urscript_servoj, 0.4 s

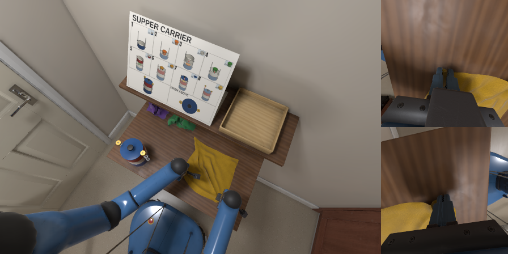R joints -3 -5 92 0 -88 -87, 402 -198 14, 0 0 -100, -100 0 0, 2. L joints -25 4 83 -1 -84 111, 430 56 13, 5 0 -100, 100 -7 5, 11. Torso joints 786. Base. Camera 293 -51 1037, 36 17 -92, 47 -88 2
servoj([-0.0544, -0.0812, 1.6137, 0.0011, -1.5343, -1.5172]) # right
rq_move(250) # right
servoj([-0.4377, 0.0641, 1.4510, -0.0158, -1.4718, 1.9352]) # left
rq_move(225) # left
set_torso([0.786])
set_base([0.000, 0.000, 0.0000])

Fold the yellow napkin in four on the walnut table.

servoj([-0.0544, -0.0798, 1.6124, 0.0010, -1.5348, -1.5174]) # right
rq_move(247) # right
servoj([-0.4378, 0.0701, 1.4324, -0.0162, -1.4674, 1.9355]) # left
rq_move(240) # left
set_base([0.000, 0.000, -0.0002])
